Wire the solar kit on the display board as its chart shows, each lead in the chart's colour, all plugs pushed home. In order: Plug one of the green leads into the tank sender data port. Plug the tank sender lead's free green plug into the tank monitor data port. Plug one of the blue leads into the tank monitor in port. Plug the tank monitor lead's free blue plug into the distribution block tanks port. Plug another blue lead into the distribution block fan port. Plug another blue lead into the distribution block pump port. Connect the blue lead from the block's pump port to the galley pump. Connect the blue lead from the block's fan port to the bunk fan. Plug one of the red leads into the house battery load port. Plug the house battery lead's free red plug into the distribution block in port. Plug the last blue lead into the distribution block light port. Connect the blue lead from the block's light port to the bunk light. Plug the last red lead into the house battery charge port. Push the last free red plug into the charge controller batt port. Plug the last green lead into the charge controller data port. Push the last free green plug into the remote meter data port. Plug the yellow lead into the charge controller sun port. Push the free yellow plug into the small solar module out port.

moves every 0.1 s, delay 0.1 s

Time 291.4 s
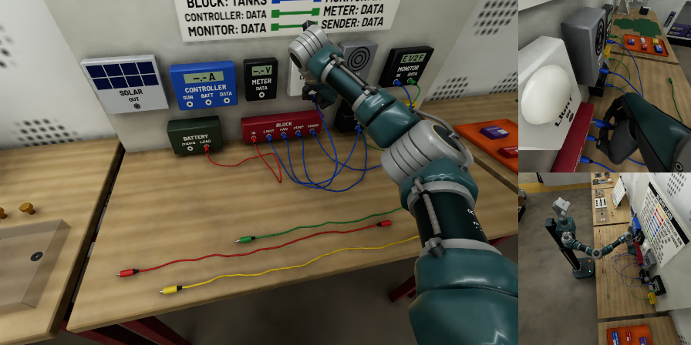C545 R544580412477586546597521509002t517534606i519557608m506545562r490544555l477542550e570558318 E488545

R499498498
hold
hold
hold
R498501509500496500500
R496503519500493500500
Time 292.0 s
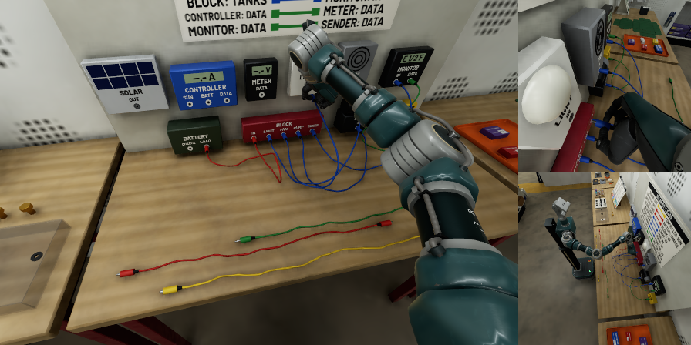C545 R544580412477586546597521509002t517534606i519557608m506545563r490544555l477542550e570558318 E488545

R495502520t501510495i502490494r500500501l501500501
R496500515500498499500t501512494i502488493
R497499508t501514492i502486491
R498499502t501509495i500490494r500500499
Rt502509496i498491495
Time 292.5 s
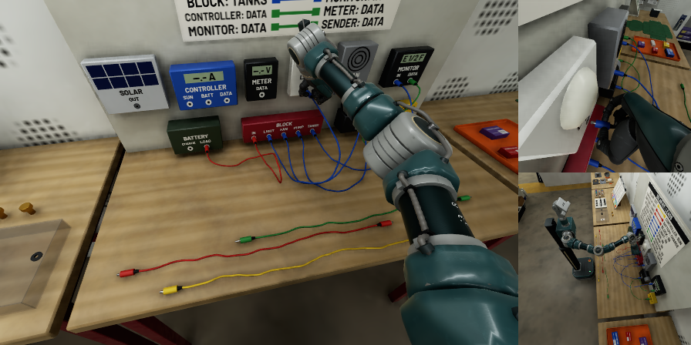C545 R543581421475587543597520516002t516534606i522556608m506545563r490544556l478542551e562556320 E488545

hold
hold
hold
hold
hold
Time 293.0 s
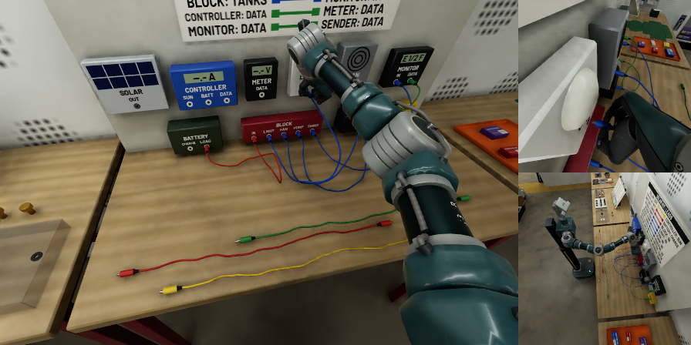C545 R543581421475586544597520516002t517534606i518557608m506545563r490543555l478542551e562556320 E488545

hold
hold
hold
hold
hold
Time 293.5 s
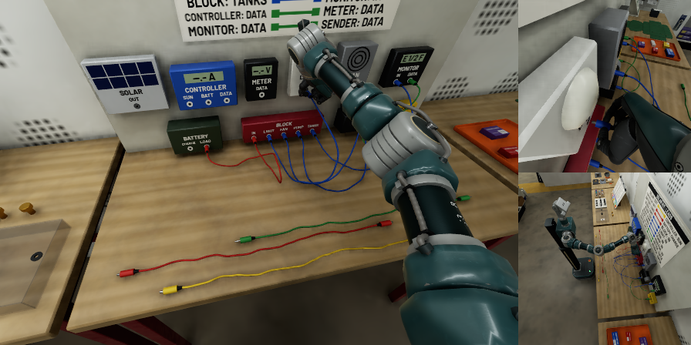C545 R543581421475586544597520516002t517534607i518557608m506545563r490543555l478542551e562556320 E488545

hold
hold
R499499500
R499498502
R498498503
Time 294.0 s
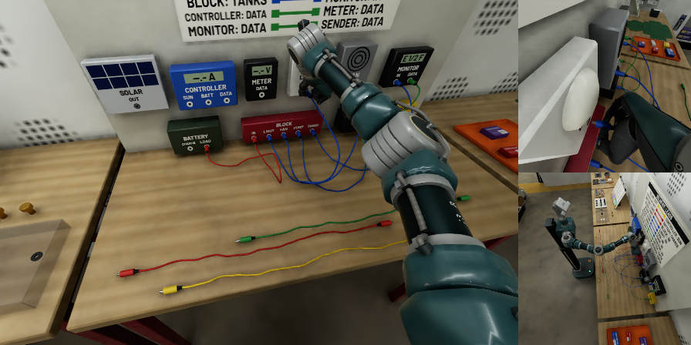C545 R543581421475586544597520516002t517534607i518557608m506545563r490543555l478542551e561556320 E488545

R498499503
R498499502
R497498502
Rt501510495i502490494
Rt502512494i503488493
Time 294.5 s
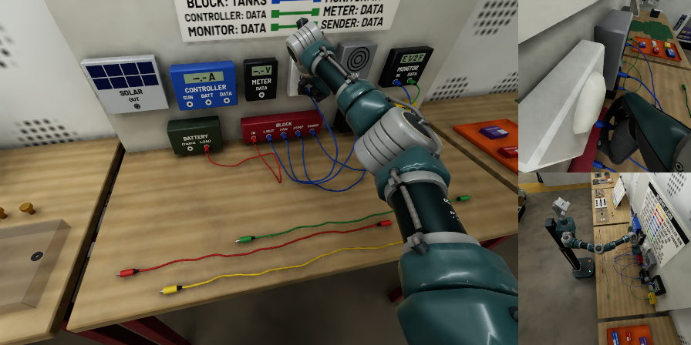C545 R542581423475586543597520516002t516534606i518557608m506545563r490543555l478542551e558554321 E488545

Rt502514492i503486491
Rt503516491i504485490
Rt503518489i504482487
R498498501t503519489
R497498502
R496498503
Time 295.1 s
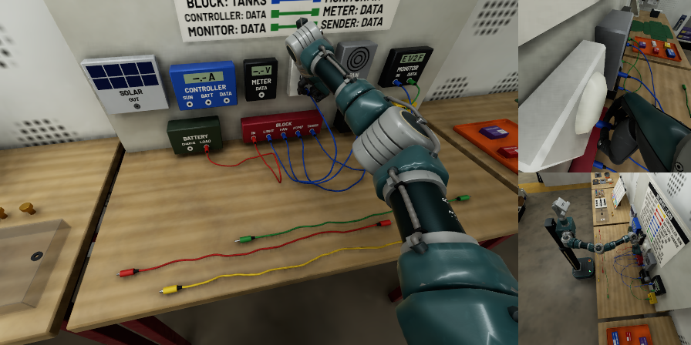C545 R542581424475586543597520516002t515535606i519557608m506545563r490543555l478542551e557554322 E488545

R496498504
R496498505
R496498505
R496498505
R496498504
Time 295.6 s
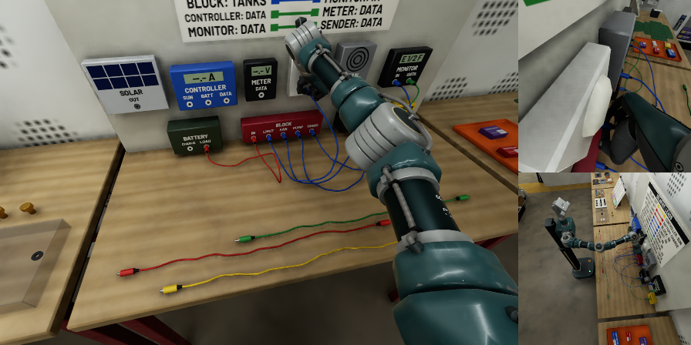C545 R542581426475587543597520516001t514535606i519557608m506545563r490543555l478542551e553553323 E488545

R496499503501499500500
R496500504
hold
R496498504
hold
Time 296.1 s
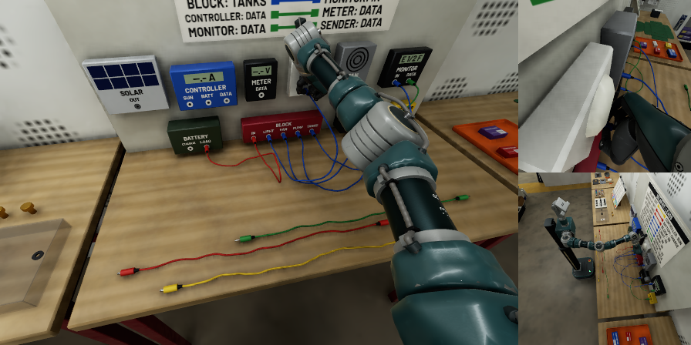C545 R541581427475586544597520516001t513535605i519557608m506545563r490543555l478542551e552552323 E488545

hold
hold
R497499501t504510495i502490494
R498499499t501500500i500499500
R498498497t500499500i500501500
R498499495t500498500i500501500
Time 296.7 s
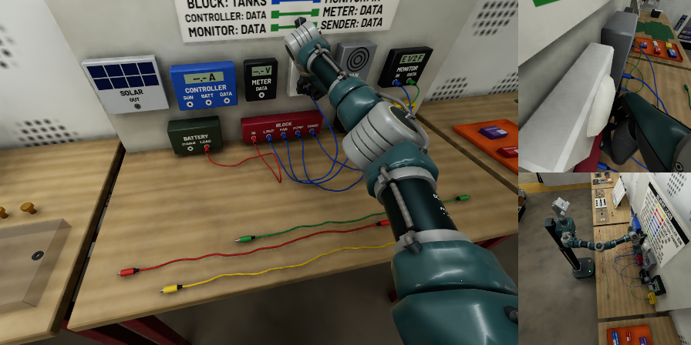C545 R541581427475586544597520516001t512535605i519558608m506545563r490543555l478542551e553553323 E488545

Rt500497500i500501499
R499497494t500496501i500502500
R502490489t501492501i499509499m500499504r500498504l501498502
R506483481t503495501i498509499m500498507l500499503
R509481472t504497500i499506499m500498508r500498507l501498505e532500493
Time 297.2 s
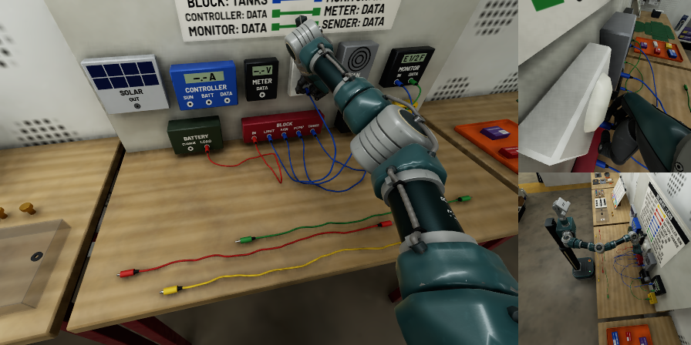C545 R542579424475586544597520516010t512529606i518563608m506545564r490543556l478542551e557553321 E488545

R509483464i500501500m500500506r500500504l500499504
R508487459t502500500i500499500m500500504r500500504
R507491457i500498500l500500502
R507495457m500500502r500500502
R507497457r500500502l500500502
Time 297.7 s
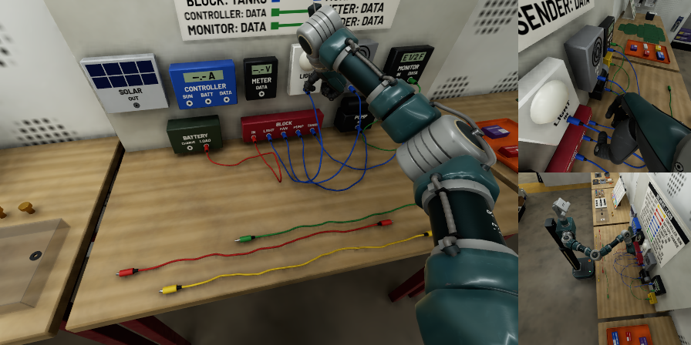C545 R546571406475586545597520516014t516526606i517568607m506543573r490541564l478540557e576555315 E488545

R506500455e530506482
R506500455r500499501l501500501e529503481
R505501461e526497482
R504501469e519495486
R502501482e512496491
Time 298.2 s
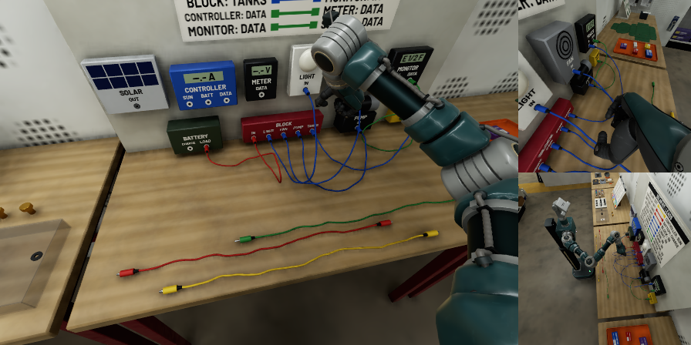C545 R550571384475586545597520517014t517526606i517567607m506543574r490540566l479540559e592558306 E488545

Rl500499500
hold
hold
B500501500
B499508500
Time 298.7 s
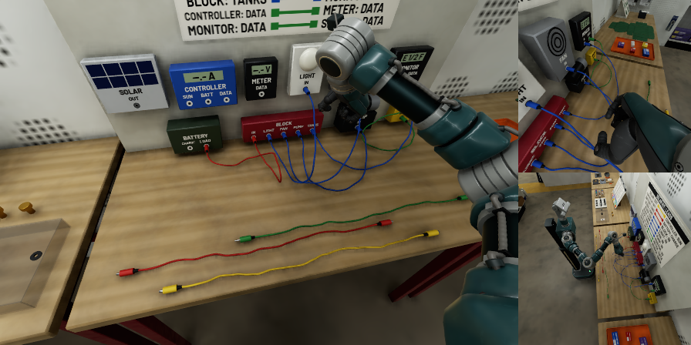C545 R550571380474586544597520516014t517526606i517567607m506543574r490540566l479539559e595556304 E488545

B497521500
B495536500
B493548500
B492556500
B491560500
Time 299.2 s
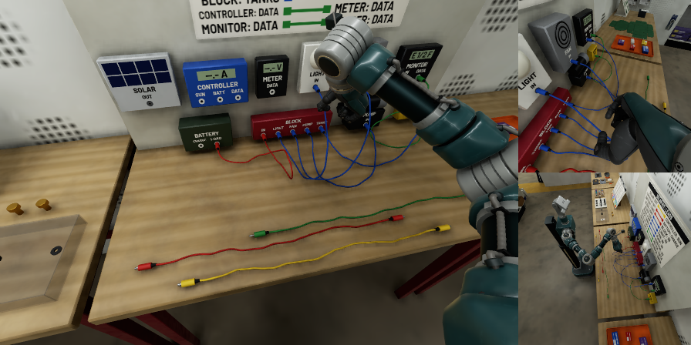C545 R549571379474586544596520517014t517526606i517567607m506543574r490540566l479539559e593556304 E488545

B492559500
B492554500
B494545500
B495533500
B498518500
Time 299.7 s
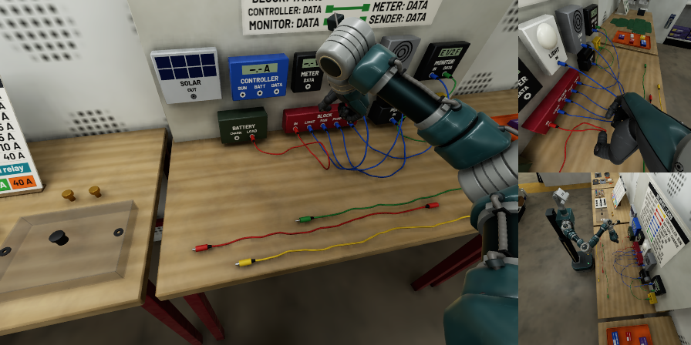C545 R551571380475586544597520517014t517526606i517567607m506543574r490540566l479539559e596556304 E488545

hold
hold
hold
hold
hold
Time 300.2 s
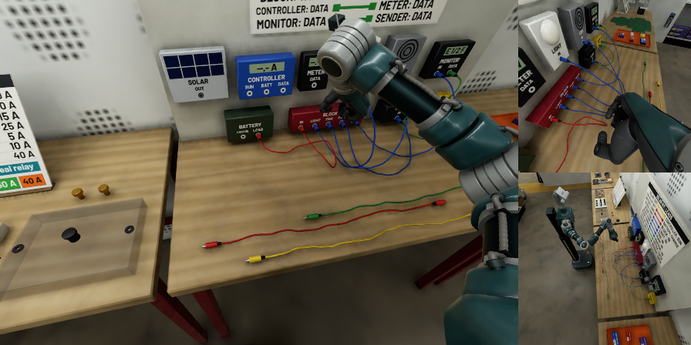C545 R551572380474586544596521516014t517526606i517567607m506543574r490540566l479539559e595556303 E488545

hold
hold
hold
hold
R501501499500499499500
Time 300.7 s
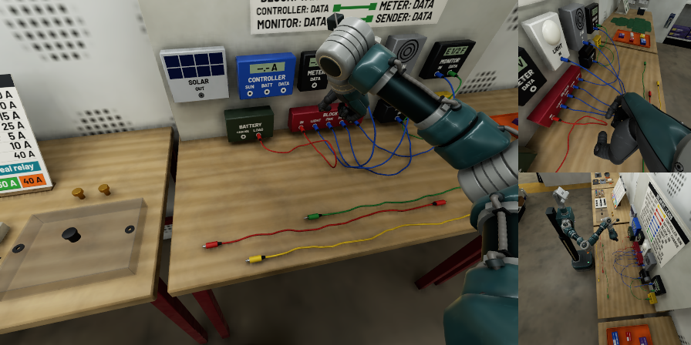C545 R550571380474586544597520516014t517526606i517567607m506543574r490540566l479539559e595556304 E488545

R506506500500497497500
R515514501499494494500
R524521501498490491500
R533528500498487487500
R541534497497483483500e525512472
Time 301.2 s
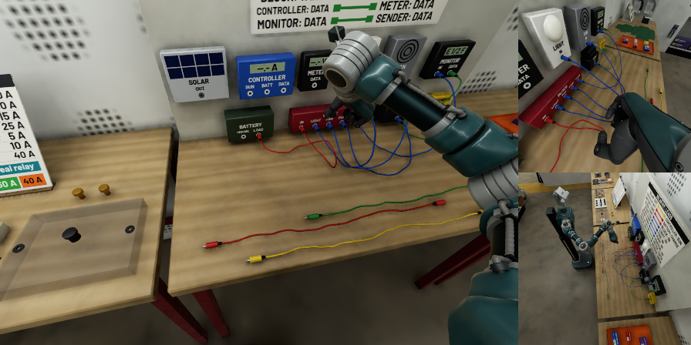C545 R557577380478589540596513525014t517526606i517567607m506543574r490540566l479539559e599558300 E488545

R547537493495480479500
R553539489493477475500
R557539483491474472500
R559537476488473469500
R558533471486472467500
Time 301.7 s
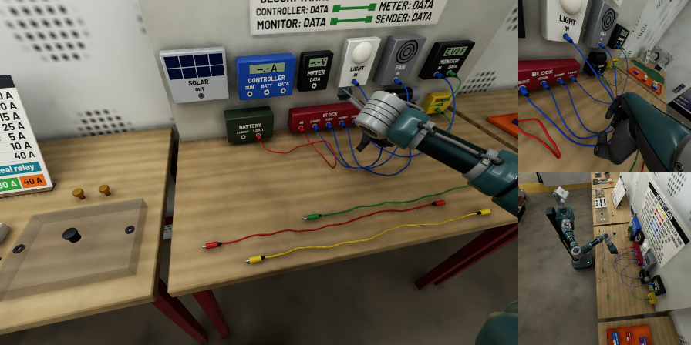C545 R584598376504597525578481560014t517526606i517567607m506543574r490540566l479539559e613561282 E488545

R555528467484471467500
R551523465482471467500
R546518464482472468500
R539513465483474471500
R532508468484477475500
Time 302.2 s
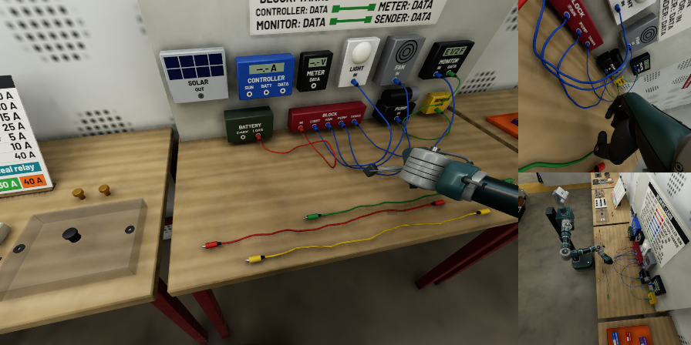C545 R612611361548587512526473593014t517526606i517567607m506543574r490540566l479539559e623553260 E488545

R525505473485480479500e502479478
R518503479488485483500e501481484
R511501485492490488500
R505499492496494494500
hold
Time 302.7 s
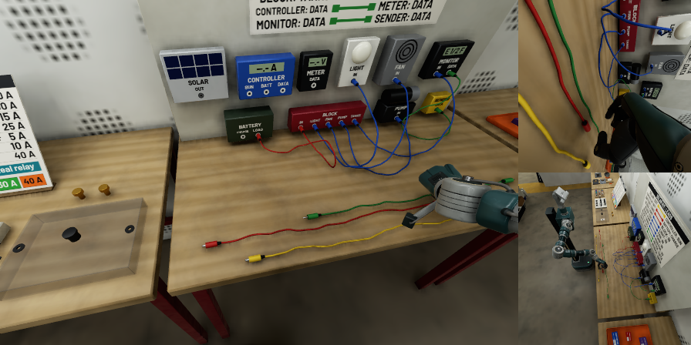C545 R628614347576564515482498598014t517526606i517567607m506543574r490540566l479539559e625543248 E488545

R500500499
hold
hold
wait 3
R499499500
hold
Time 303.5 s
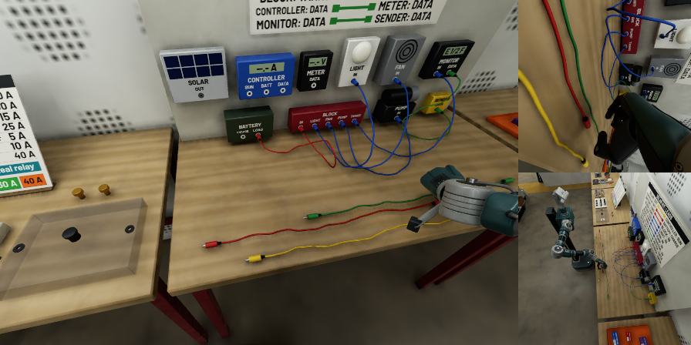C545 R629614346576563515480500598014t517526606i517567607m506543574r490540566l479539559e625542248 E488545

hold
hold
R503504500
R506509501
R506515501
R505519500
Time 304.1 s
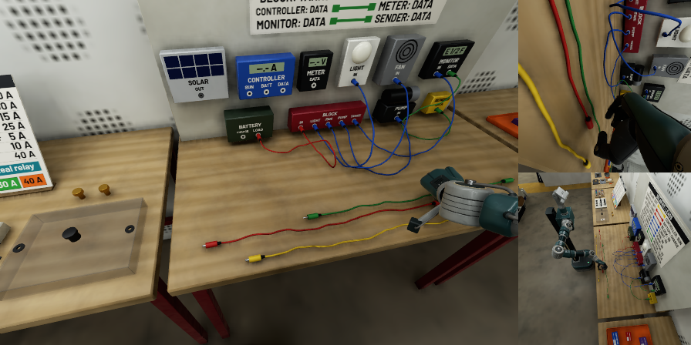C545 R631617347576563515480500598014t517526606i517567607m506543574r490540566l479539559e625543249 E488545

R502519499
R500515499
R499510499
R499505499
R499502499500501500500
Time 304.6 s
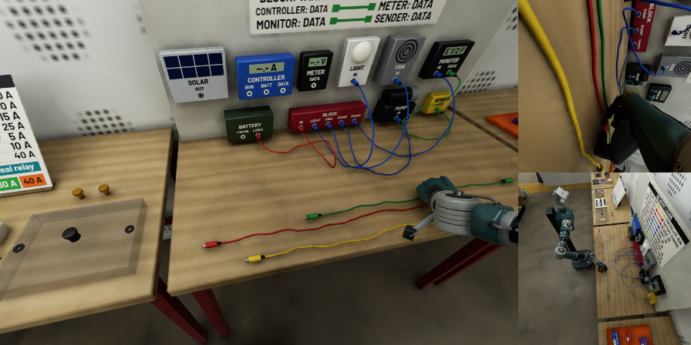C545 R632625347576563515480500598014t517526606i517567607m506543574r490540566l479539559e624546252 E488545

Rt501500500i500500501
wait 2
R500500499t501505500i500495500
R500499499
Ri501495500
Ri501495500
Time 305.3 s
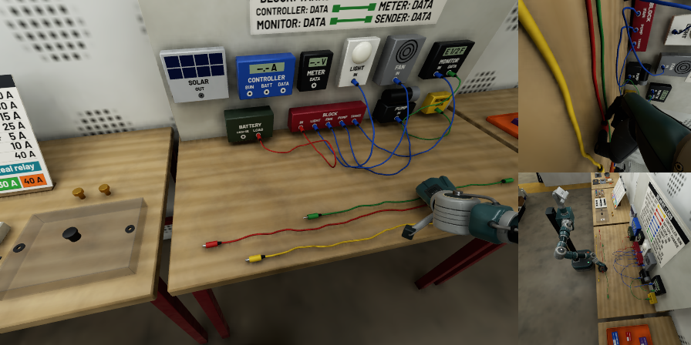C545 R632625347576563515481500598009t517530606i517565608m506543574r490540566l479539559e625546252 E488545

Rt500501500i500495500
Rt500502500i501495500
Rt500503500i501494499
R500498498t500503500i501494499
R499488498t500501500i500499499
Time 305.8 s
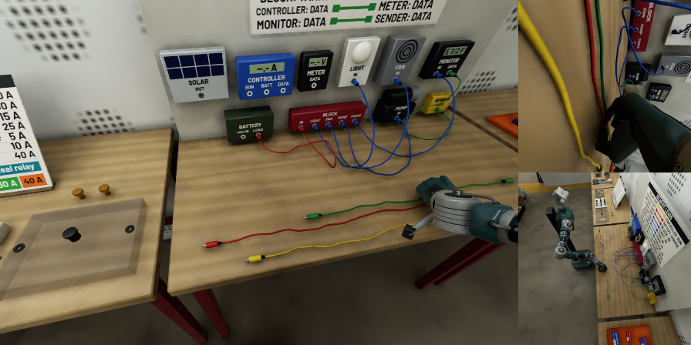C545 R632625347576563515481500598005t517533606i518561609m506543574r490540566l479539559e625546252 E488545

R498475499t501506497i501492496m500500499r500500499l500501499
R494460500t502513493i503487492m500500497r500500497l501500497
R488452501500498500500t501509495i502490495l501500497
R478453502499493499500t501508496m500500497r500500497l501501497
R469458504499487498500m500500497r500500497l501500498
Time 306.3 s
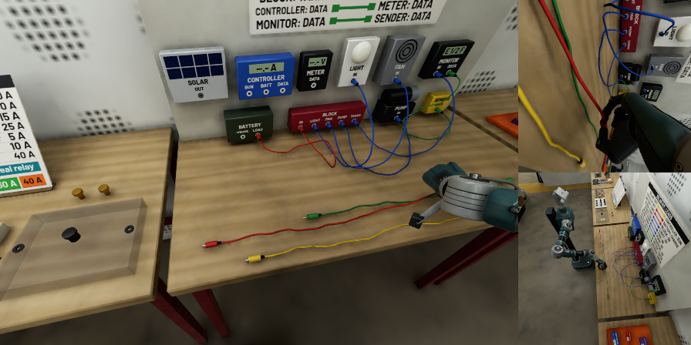C545 R630610347576563515480500598001t518535606i522558608m506543572r490540563l479539557e625541247 E488545

R461467507498484498500m500500497r500500497l500500498
R455475509498484499500
R451483510498484499500t500509495m500500497r500501497l500500498
R450487511498484499500m500500497l500501498
R450491512498484499500m500500497r500501498
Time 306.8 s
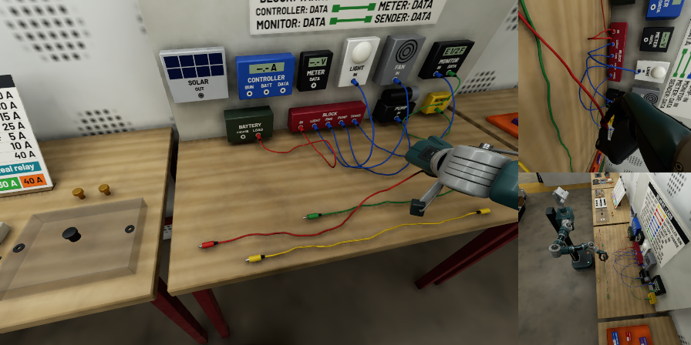C545 R609594352571562533455504589002t518534606i519558608m506543568r490540559l479539554e625539246 E488545

R450494513499484498500m500500497r500501498l500501499
R449496513499483498500
R449498513498483499500
R450499513498484499500m500502499r499501499l500501499
R451500514499484499500
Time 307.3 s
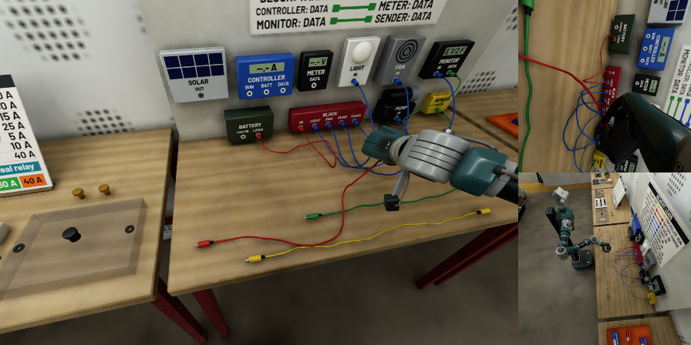C545 R584591359562561550433508573002t517534606i518558608m506543563r490541557l478541552e624550258 E488545

R451501514499484499500
R451501515498484498500t500510495i502490494r500501500
R450503515498483498500t500509495e483522533
R451504516499483499500e482517531
R452504516499484499500t500511494i502488493
